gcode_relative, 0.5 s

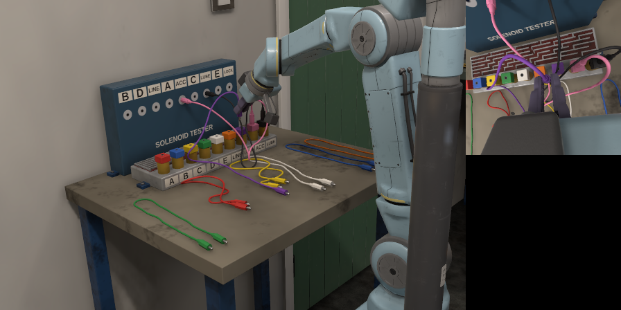R 578 -84 138, 69 1 -72, 1 -100 -1, 11. Camera -374 836 504, 69 -64 -34, -70 -72 -5

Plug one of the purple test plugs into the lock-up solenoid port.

G91 G1 X13.5 Y-11.7 Z-28.0 A0.0 B0.0 C0.0 S0.5
